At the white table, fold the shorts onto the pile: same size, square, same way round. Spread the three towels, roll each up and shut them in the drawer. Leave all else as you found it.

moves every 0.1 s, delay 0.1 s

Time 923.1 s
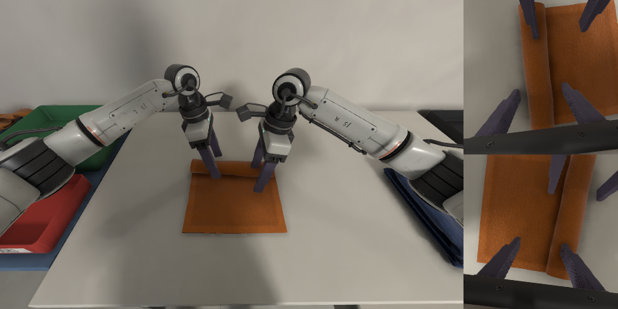C546 R518609329483598493500507600080e588562291 L490612341524597493500492400083e421559294 E500546

L500507499
hold
hold
hold
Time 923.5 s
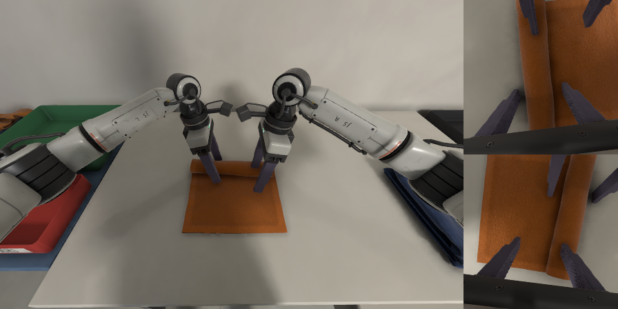C546 R518609329483598493500507600080e588562291 L490616341524597493500493400083e421561294 E500546

hold
L500499497500500499500
L501499495
L500499494
R500499500 L500499494500499500500
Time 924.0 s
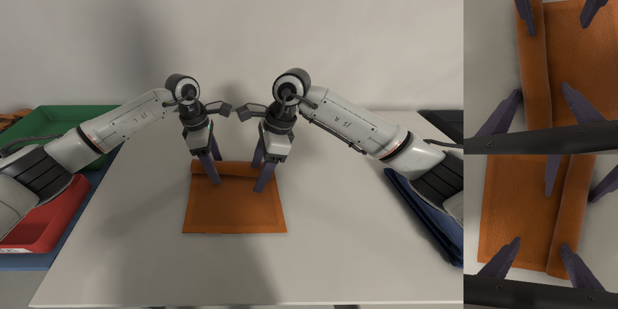C546 R518609329483598493500507600080e589562291 L490615340525597493500493400083e420561293 E500546

R500495501 L500499495
R499491503 L500499497
R497492509500500502500 L500500498
R495495515500500503500
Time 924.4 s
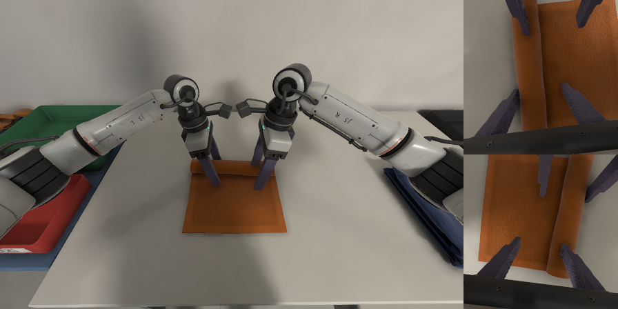C546 R518607330483598493500507600080e588561292 L490615338525597494501493400083e418562293 E500546

R494498519500500504500
R493500521500500504500
R495505520500500503500
R498510516
